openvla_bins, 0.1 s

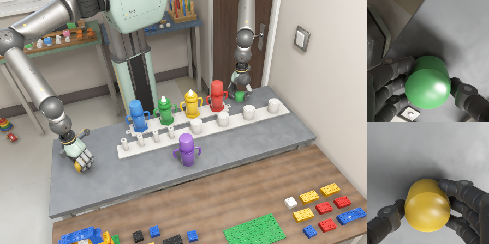R -430 177 1193, 8 73 68, 90 25 -37, 44, tips 0 -32 144, 23 21 145, 0 30 147, -23 22 145. L 288 -136 1442, 8 73 68, 78 38 -50, 44, tips 0 31 143, 23 -23 145, 0 -30 146, -23 -21 145. Base. Camera 933, -7 -73 -68

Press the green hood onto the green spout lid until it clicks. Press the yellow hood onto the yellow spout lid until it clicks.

128 128 128 128 128 128 57 128 129 128 128 126 128 128 127 128 128 127 128 127 118 119 128 128 128 57 128 128 128 128 128 128 128 128 128 128 128 128 128 128 128
